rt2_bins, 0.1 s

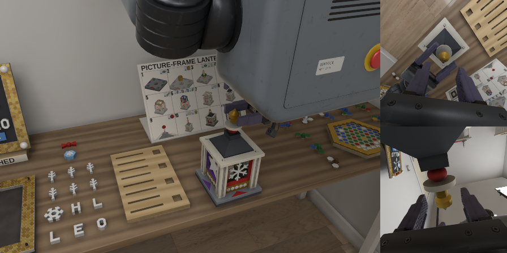R 242 -16 268, 1 100 1, -100 1 0, 64. L 240 -16 358, 0 0 -100, 81 59 0, 50. Base. Camera -429 420 749, 76 -34 -55, -40 -92 2

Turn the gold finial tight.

0 128 126 118 128 128 128 83 128 128 118 128 128 128 119 128 128 128
